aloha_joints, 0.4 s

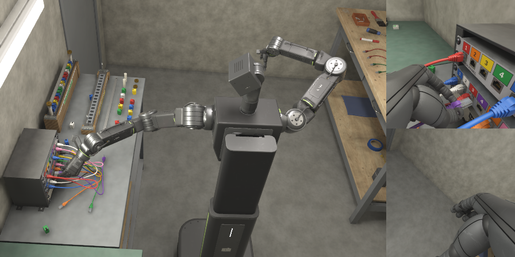R joints 127 44 -113 108 82 -68 65, 545 -159 354, 0 0 -100, 100 0 0, 81, tips 13 -10 103, 18 89 104, 3 90 105, -11 90 102, -24 88 86. L joints 43 34 113 91 -52 -42 58, -27 785 120, 9 69 -72, 99 -12 0, 3, tips 14 -28 104, 13 -49 105, 5 -38 52, -9 -36 47, -18 -35 43. Torso joints 813. Base. Camera -1159 343 1588, 70 -7 -71, -2 -100 8
[0.744, 0.602, 1.972, 1.580, -0.907, -0.740, 1.011, 0.04, 0.014, -0.028, 0.104, 0.013, -0.049, 0.105, 0.005, -0.038, 0.052, -0.009, -0.036, 0.047, -0.018, -0.035, 0.043, 2.209, 0.773, -1.965, 1.885, 1.435, -1.195, 1.140, 1.00, 0.013, -0.010, 0.103, 0.018, 0.089, 0.104, 0.003, 0.090, 0.105, -0.011, 0.090, 0.102, -0.024, 0.088, 0.086, 0.813, 0.000, 0.000, 0.000]

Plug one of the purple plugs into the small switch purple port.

[0.688, 0.565, 1.969, 1.512, -0.977, -0.650, 1.080, 0.00, 0.016, -0.039, 0.100, 0.016, -0.036, 0.101, 0.005, -0.038, 0.052, -0.009, -0.036, 0.047, -0.018, -0.035, 0.042, 2.209, 0.773, -1.965, 1.884, 1.436, -1.195, 1.139, 1.00, 0.013, -0.010, 0.103, 0.018, 0.089, 0.104, 0.003, 0.090, 0.105, -0.011, 0.090, 0.102, -0.024, 0.088, 0.086, 0.813, 0.000, 0.000, 0.000]
